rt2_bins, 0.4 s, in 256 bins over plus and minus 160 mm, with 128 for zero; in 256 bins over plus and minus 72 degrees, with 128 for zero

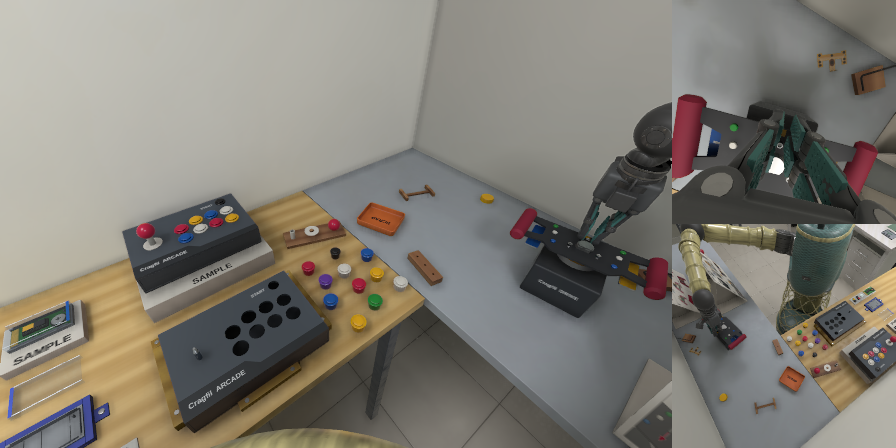R 766 -329 153, 11 -4 -99, -39 -92 0, 12. Base. Camera 130 28 576, 71 26 -65, 34 -94 0

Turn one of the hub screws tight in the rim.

0 127 138 128 127 127 199 227 128 128 128
